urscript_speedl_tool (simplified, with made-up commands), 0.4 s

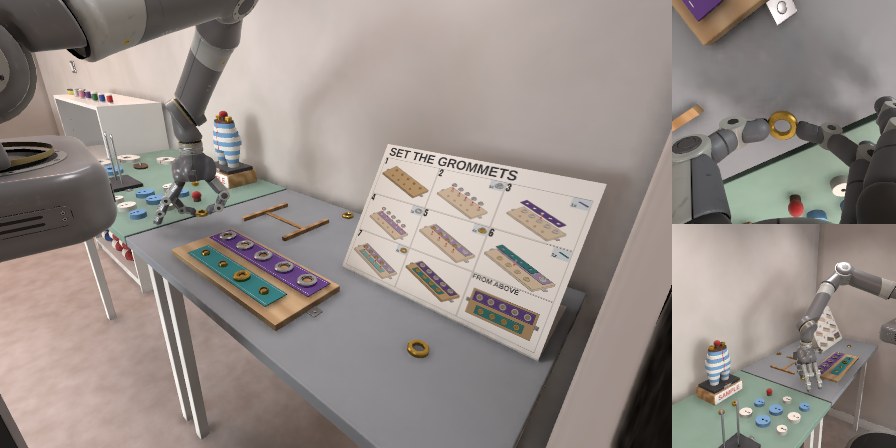R -381 399 945, 0 100 0, -97 0 -24, 28, tips 0 -28 157, 30 109 169, 0 23 159, -30 109 169. Camera 435, 1 41 91, 100 -1 0

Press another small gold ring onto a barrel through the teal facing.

speedl(in_tool([0.191, -0.027, -0.037, 0.02, 0.00, 0.61]), a=5)
rq_move(233)
set_thumb([0.000, 0.000, 0.000])
set_index([0.000, -0.002, 0.002])
set_middle([0.000, 0.000, 0.000])
set_ring([0.000, 0.000, 0.000])
